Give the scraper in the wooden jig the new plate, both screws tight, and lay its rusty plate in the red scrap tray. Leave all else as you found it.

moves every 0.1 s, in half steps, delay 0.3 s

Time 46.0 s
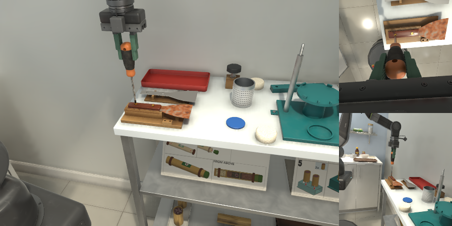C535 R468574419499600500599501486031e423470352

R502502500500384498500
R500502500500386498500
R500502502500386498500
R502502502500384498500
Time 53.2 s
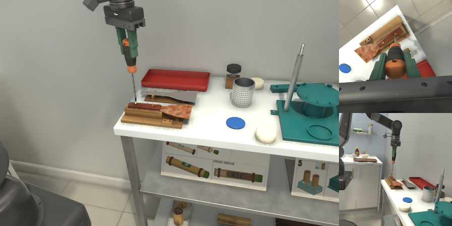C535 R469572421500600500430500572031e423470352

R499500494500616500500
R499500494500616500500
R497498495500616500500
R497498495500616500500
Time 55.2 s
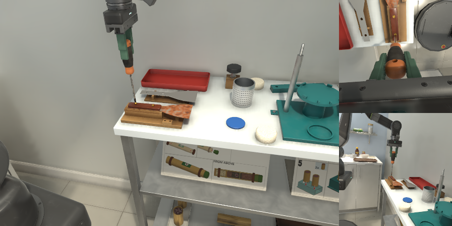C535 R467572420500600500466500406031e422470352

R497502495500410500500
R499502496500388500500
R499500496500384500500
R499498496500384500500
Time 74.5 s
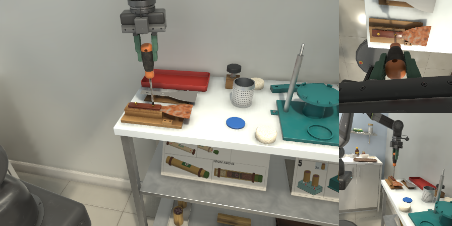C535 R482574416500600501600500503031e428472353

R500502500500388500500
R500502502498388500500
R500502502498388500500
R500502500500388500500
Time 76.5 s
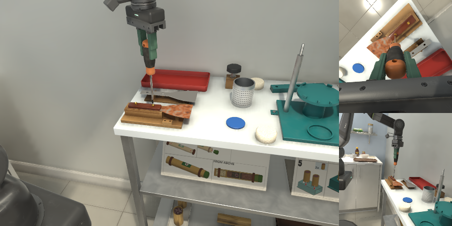C535 R483572417500600500440500580031e429472354

R499500494500614500500
R497500495500616500500
R497498495500616500500
R497498495500616500500
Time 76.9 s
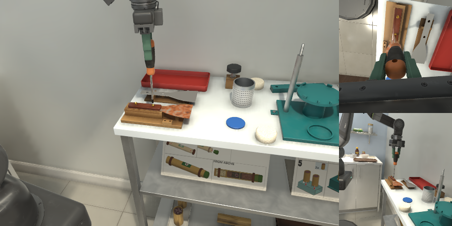C535 R483572416500600500512500599031e429472354

R494498497500616500500
R494498499500616500500
R494498499500616500500
R496498499500616500500
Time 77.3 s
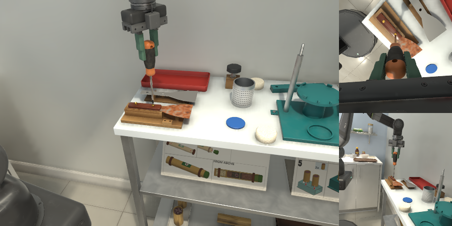C535 R483572416500600500584500555031e428471353

R496498499500616500500
R496498499500614500500
R496498501500614500500
R496498501502616500500
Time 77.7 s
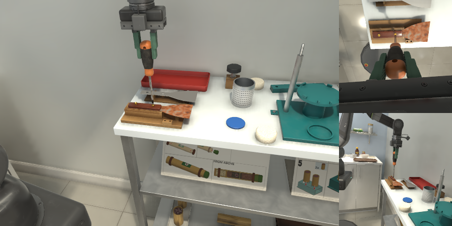C535 R482572416500600500596500471031e428471353

R498500502502616500500
R498498502500616500500
R500498502500616500500
R500498502500616500500
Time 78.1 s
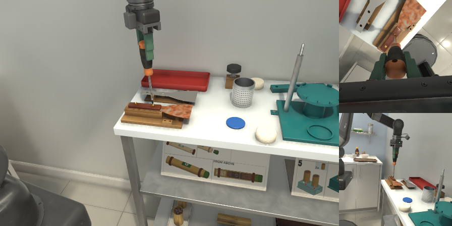C535 R481572416500600500540500408031e428471353

R500500500500608500500
R500500500500568500500
hold
hold
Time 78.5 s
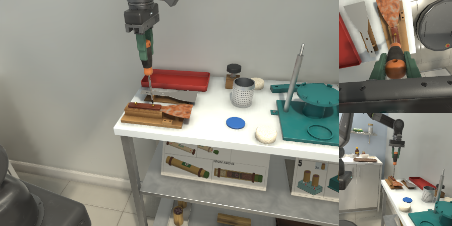C535 R481572417500600500455500411031e428472354

R498498498500500500500
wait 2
R498500498
R500504498
R500508498
R498510498500494500500
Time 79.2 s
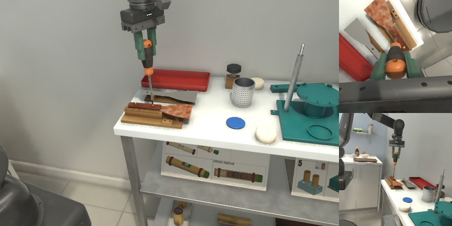C535 R481572417500600500430499428031e428472354

R496506497502454498500
R497502495500408500500
R499502496500388500500
R499500496500386500500
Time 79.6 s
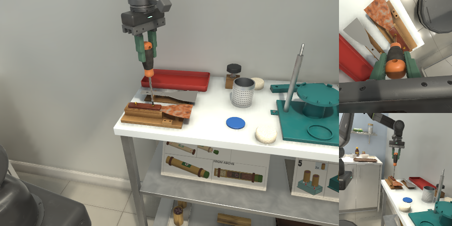C535 R482574417500600500432499427031e429472355

R499498496500384500500
R499496496500384500500
R501496496500384500500
R501496494500386500500
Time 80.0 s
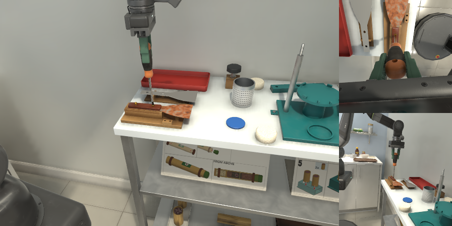C535 R481574416500600500500500400031e428472354

R501500494500386500500
R503502496500384500500
R503502496500384500500
R502502498500386498500
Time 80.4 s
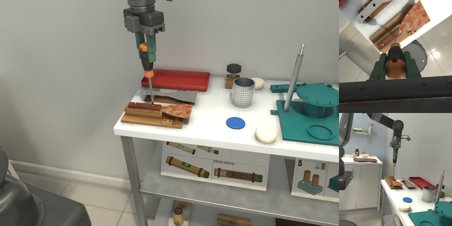C535 R482574416500600500577500436031e428472354

R502502498500386498500
R502502500498384498500
R502502500498384498500
R502502500500386500500
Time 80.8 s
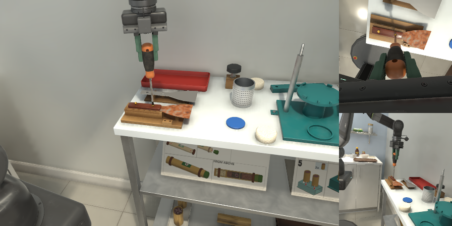C535 R482574416499600500599500517031e429472354

R502502500500386500500
R502502502500384498500
R500502502500384498500
R500502502500386498500
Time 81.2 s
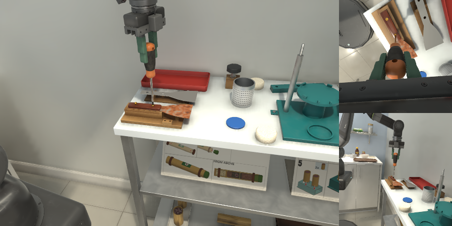C535 R483574416499600500551500586031e429472354

R498502502500386498500
R498502502500392498500
R500502500500432500500
R500502498500476500500
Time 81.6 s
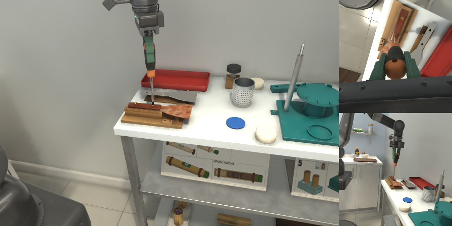C535 R483574417499600500468500595031e429472355

hold
hold
R500492498500512498500
R500484498500528498500
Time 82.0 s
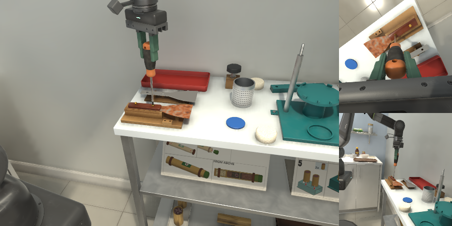C535 R483574417499600500425500566031e429472355

R500484498500550498500
R499494496500572500500
R499498496500592500500
R499500496500606500500
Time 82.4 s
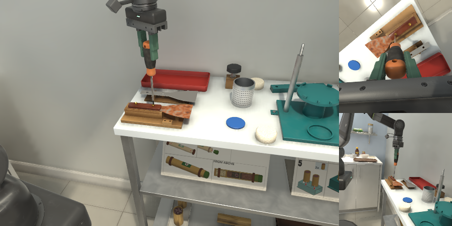C535 R483572417500600500431500573031e429472354

R499500496500614500500
R499500494500616500500
R497498493500616500500
R497498495500616500500
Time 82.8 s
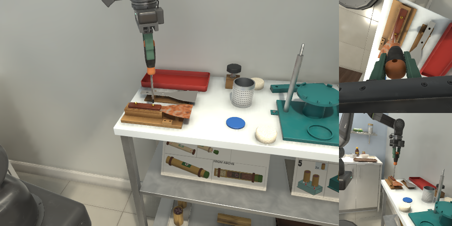C535 R483572417500600500490500600031e429472354

R496498497500616500500
R494500497500616500500
R494500497500616500500
R494498497500616500500
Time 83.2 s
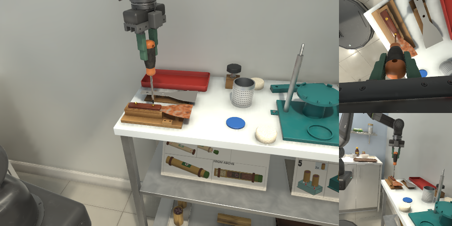C535 R483572416500600500570500571031e429472353

R496498499500614500500
R496498499500614500500
R496498501500616500500
R496498501500616500500
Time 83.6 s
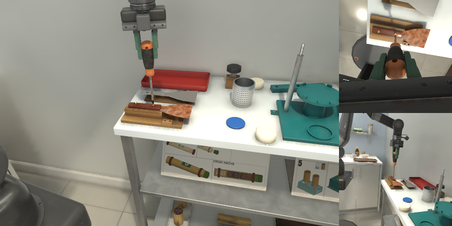C535 R482572416500600500600500492031e428471353

R496500501500616500500
R498500502500616500500
R498500502500616500500
R500498502500616500500
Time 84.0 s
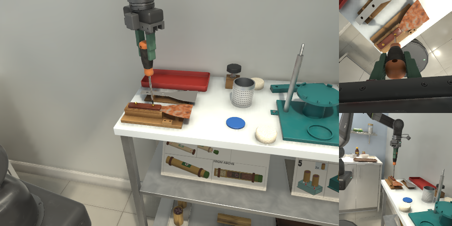C535 R482572416500600500559500419031e428472353

R500498502500616498500
R500500500500608498500
R498506500502568500500
R498510498502516500500
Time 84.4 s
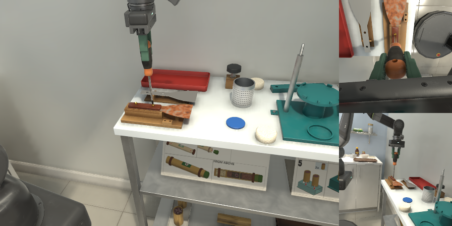C535 R482572417500600500465499406031e428472354

R498506498500456500500
R496502497500410500500
R497502495500388500500
R497500493500384500500
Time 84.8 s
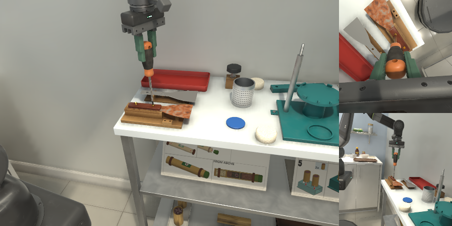C535 R482574417500600500432500427031e428472354

R499498494500384500500
R501496494500384500500
R501496496500384500500
R501496496498386500500
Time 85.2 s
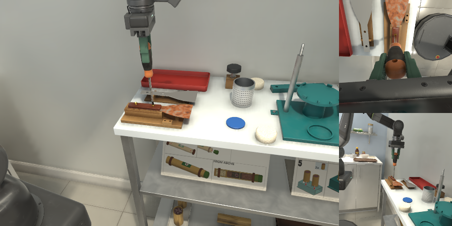C535 R481574416500600500501500400031e428472354

R501500496498386500500
R501502496500386500500
R503502496500386500500
R503502496500384500500
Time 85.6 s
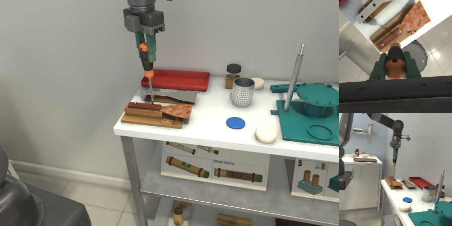C535 R482574416500600500583500445031e428472354

R502502498500384500500
R502502498500386498500
R502502500500386498500
R502502500500384498500
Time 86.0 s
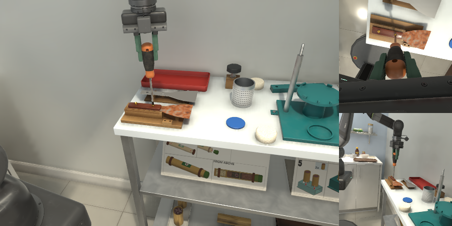C535 R482574416499600500596500528031e429472354

R502502502498384498500
R502502502500386498500
R500502502500386500500
R500502502500384500500
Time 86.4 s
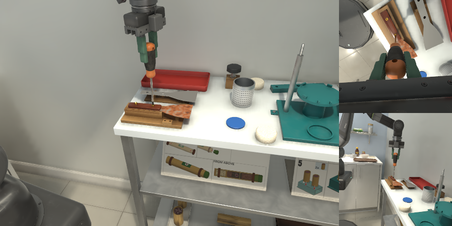C535 R483574416500600500551500586031e429472354

R498502502500384498500
R498502502500394498500
R498502500500434498500
R500502498500476500500
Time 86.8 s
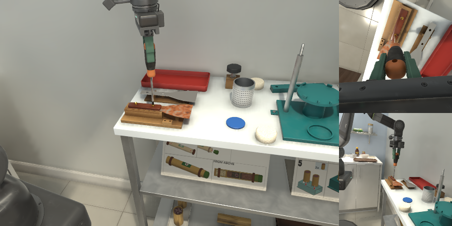C535 R483574417499600500467500594031e429472355

hold
hold
R498492498500512498500
R500484498500528498500
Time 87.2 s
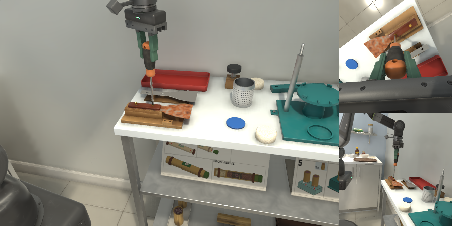C535 R483574417500600500425500566031e429472355

R500486498500550498500
R501494496500570500500
R499498496500592500500
R499498496500608500500
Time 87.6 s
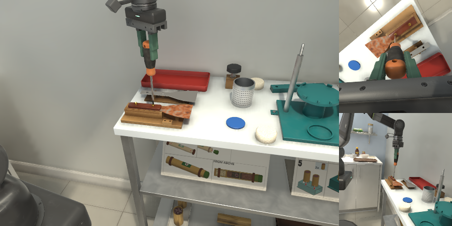C535 R483572417500600500431500573031e429472354

R499498494500614500500
R499500494500616500500
R497500495500616500500
R495498495500614500500
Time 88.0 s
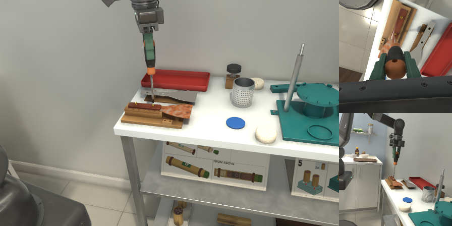C535 R483572417500600500491500600031e429472354

R495498495500614500500
R496500497500616500500
R496500497500616500500
R494498497500616500500
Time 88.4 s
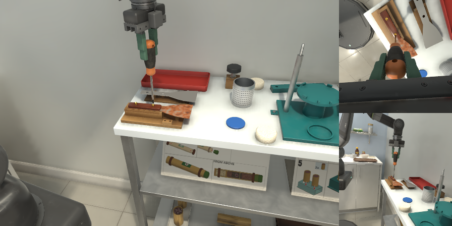C535 R483572416500600500570500572031e428472353

R494498499500616500500
R496498501500616500500
R496500501500616500500
R496500501500616500500
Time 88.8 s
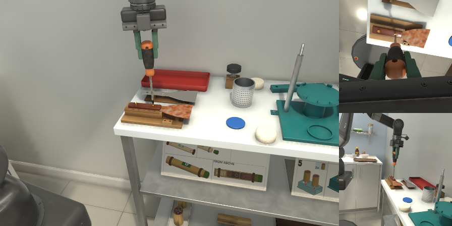C535 R482572415500600500600500493031e428471353

R496498501500616500500
R498498502500616500500
R498498502500616500500
R500500502500616500500
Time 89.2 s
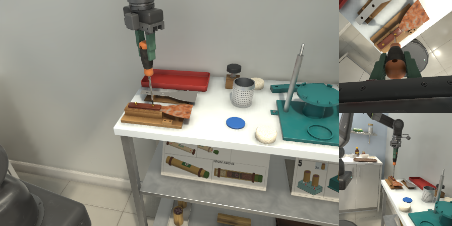C535 R481572416500600500558500419031e428472353

R500500502500616498500
R500500500500608498500
R500504500502566500500
R500510498502516500500
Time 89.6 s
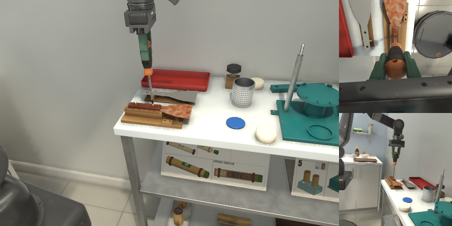C535 R481572417500600500475499403031e428472354

R499508496500456500500
R497502495500410500500
R497502495500388500500
R497500495500384500500
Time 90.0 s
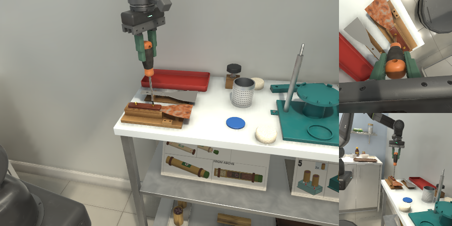C535 R482573417500600500432500427031e429472354

R499498496500382500500
R499496494500382500500
R499496494500384500500
R501496496500386500500
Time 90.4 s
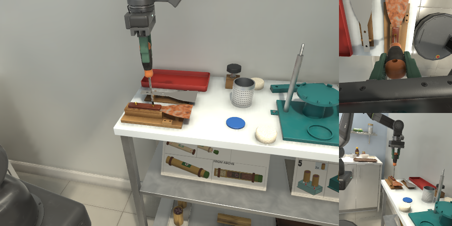C535 R481574416500600500500500400031e428472354

R503500496500386500500
R503502496500386500500
R503502496500386498500
R502502498500386498500
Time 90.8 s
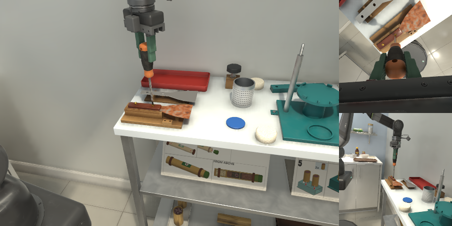C535 R482573416500600500577500436031e428472353

R502502498498384498500
R502502498498384498500
R502502498500386498500
R502502500500386498500
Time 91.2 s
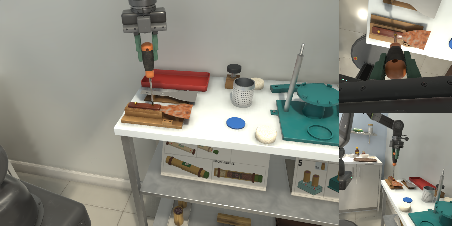C535 R482574416499600501599501517031e429472354

R502502502498384498500
R502502502498384498500
R502502502500386498500
R500502500500386498500
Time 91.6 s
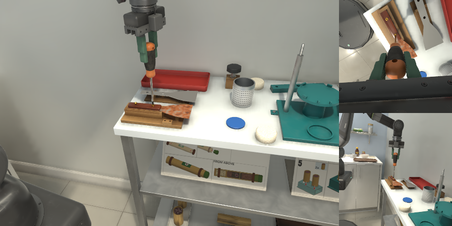C535 R483574416500600501551500586031e429472354

R500502502500384498500
R498502502500392498500
R498502500500432498500
hold
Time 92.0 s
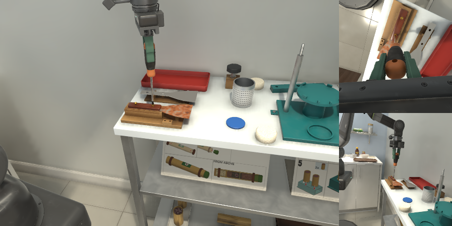C535 R483574417499600500468500595031e429472355

R500502498
hold
R500500498
R500492498500512498500
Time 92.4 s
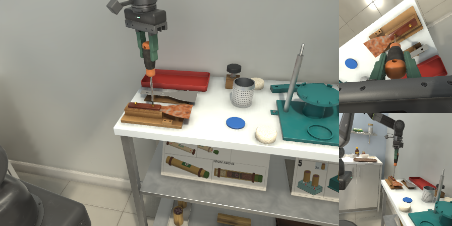C535 R483573417500600500425500566031e429472355

R500484498500528498500
R500486498500550500500
R501494496500570500500
R501498496500592500500
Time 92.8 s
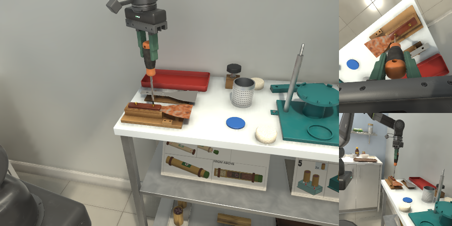C535 R483573417500600500429500570031e429472355

R499498496500608500500
R497498493500614500500
R497500493500614500500
R497500495500616500500
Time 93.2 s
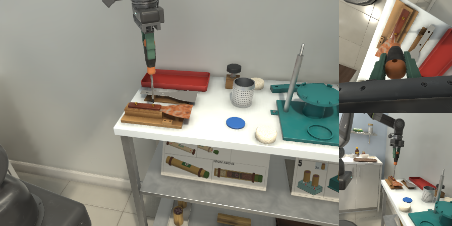C535 R483571417500600500480500598031e429472354

R497500495500616500500
R497498495500616500500
R497498495500616500500
R494498497500616500500
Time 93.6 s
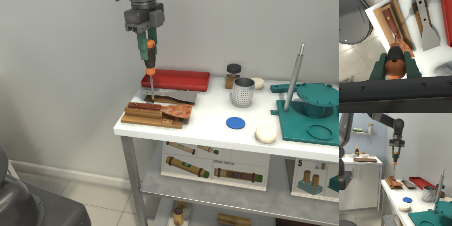C535 R483572416500600500562500579031e428472353

R494500499500616500500
R496498499500616500500
R496498499500616500500
R496498501500616500500
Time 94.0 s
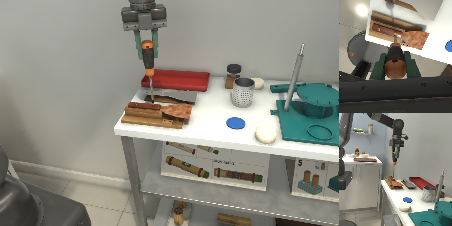C535 R482572415500600500600500503031e428471353

R496500501500616500500
R496500501500616500500
R496500501502614500500
R498498502502614500500
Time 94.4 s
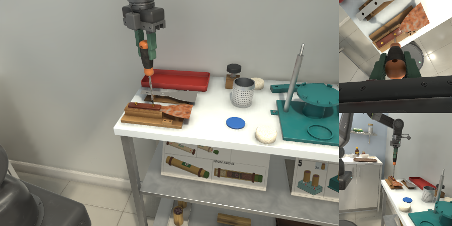C535 R482572416500600500567500425031e428471353

R500498502500616500500
R500498502500616500500
R500500502500608500500
R500506500500568500500
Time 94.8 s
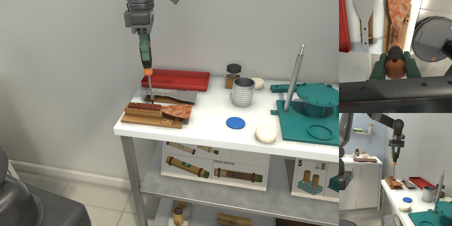C535 R481572416500600500486500401031e428472353

R500510498500516500500
R499506496500456498500
R497502495500410500500
R497502495500388500500
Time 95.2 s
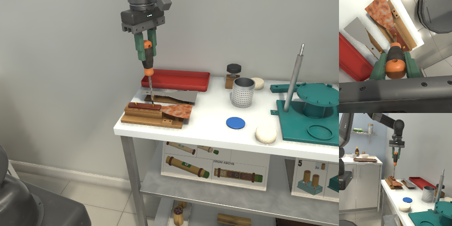C535 R482573417500600500431500428031e428472354

R497500495500384500500
R499498496500384500500
R499496494500384500500
R501496494500384500500
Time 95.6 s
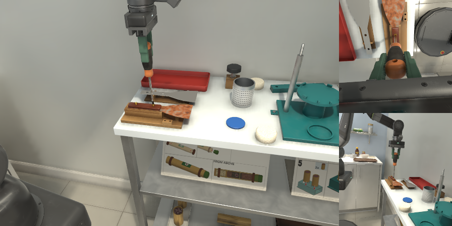C535 R481573417500600500490500401031e428472354

R501496496500386500500
R501500496498386500500
R501502496500384500500
R503502496500384500500
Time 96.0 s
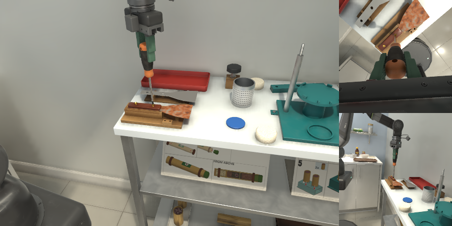C535 R482573416500600501570501428031e428472353

R502502498500386500500
R502502498498386498500
R502502498500384498500
R502502498500384500500
